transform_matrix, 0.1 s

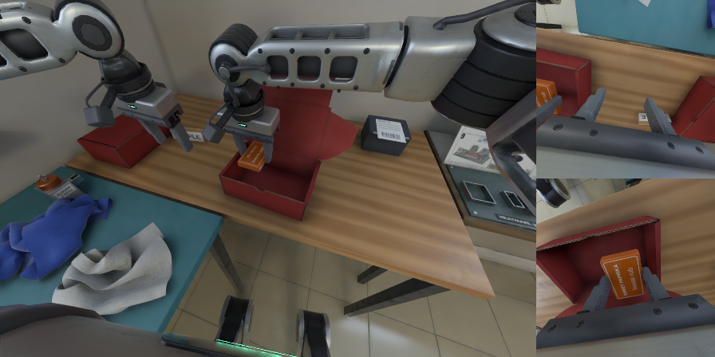R 441 94 114, 17 -4 -98, 23 97 0, 56. L 415 277 146, 17 -4 -98, 24 97 0, 68. Base. Head 9 48. Camera 118 12 391, 66 10 -74, 16 -99 0
right matrix: -0.957 0.232 0.174 0.441 0.228 0.973 -0.040 0.094 -0.178 0.002 -0.984 0.114; gripper: 0.056
left matrix: -0.956 0.239 0.170 0.415 0.236 0.971 -0.039 0.277 -0.174 0.003 -0.985 0.146; gripper: 0.068
base: 0.000 0.000 0.000
head: 0.156 0.838

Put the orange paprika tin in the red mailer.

right matrix: -0.957 0.232 0.174 0.441 0.229 0.973 -0.040 0.093 -0.179 0.002 -0.984 0.093; gripper: 0.054
left matrix: -0.956 0.239 0.170 0.415 0.236 0.971 -0.039 0.277 -0.175 0.003 -0.985 0.146
head: 0.159 0.836
